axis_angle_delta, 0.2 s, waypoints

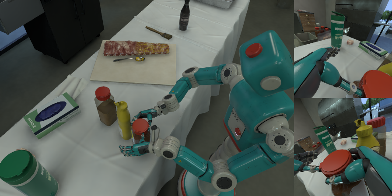R 439 -108 191, 59 76 -27, 79 -61 0, 60, tips 11 -5 81, 14 66 83, 3 62 83, -8 59 80, -18 68 67. L 486 -53 197, 29 -82 -50, -94 -34 0, 63, tips 10 19 75, 14 -80 75, 3 -81 76, -8 -81 74, -19 -79 60. Camera 537 344 949, -17 -60 -78, -97 26 1

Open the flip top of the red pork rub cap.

right position: 0.0 0.1 0.0; rotation: 0.35 -0.75 -0.57 0.1; gripper: 4.4; thumb: 0.0 3.8 -0.4; index: -0.1 -2.4 0.1; middle: 0.0 -1.2 -0.2; ring: 0.0 -0.3 0.0; little: 0.0 0.1 -0.1
left position: 0.0 -0.1 0.7; rotation: -0.19 -0.98 0.01 0.1; thumb: 0.0 0.0 0.0; index: 0.0 0.0 0.0; middle: 0.0 0.0 0.0; ring: 0.0 0.0 0.0; little: 0.0 0.0 0.0
